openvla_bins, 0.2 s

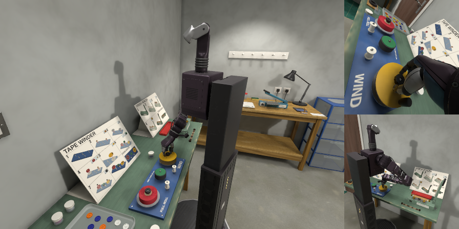R -27 242 1012, -1 93 37, -82 21 -53, 18, tips 12 17 104, 13 60 105, 5 37 62, -8 34 53, -18 33 49. Base. Camera 686, 1 -93 -38

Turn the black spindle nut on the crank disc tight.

128 128 128 128 114 122 64 128 127 128 128 129 128 128 128 128 128 128 129 128 128 128 128 128 128
